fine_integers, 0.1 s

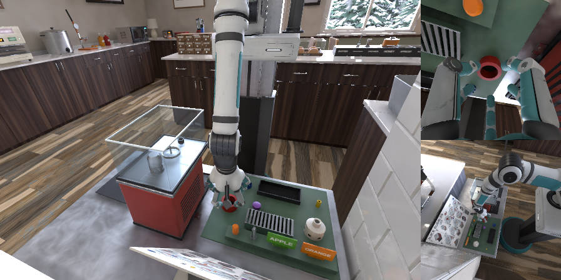R 522 67 69, -24 -3 -97, -58 -80 17, 72, tips 0 -44 147, 42 -14 147, 26 35 147, -26 35 147, -42 -14 147. Base. Camera 976 197 576, -79 -32 -53, -35 93 -4
52173,6654,6940,28621,-9570,-3259,7185,0,-4382,14666,4179,-1354,14675,2600,3547,14682,-2611,3539,14678,-4166,-1360,14677,0,0,0

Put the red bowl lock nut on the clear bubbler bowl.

52097,6781,6653,28618,-9570,-3260,7199,0,-4389,14664,4147,-1339,14667,2609,3555,14676,-2537,3471,14673,-4231,-1382,14669,3,-15,1
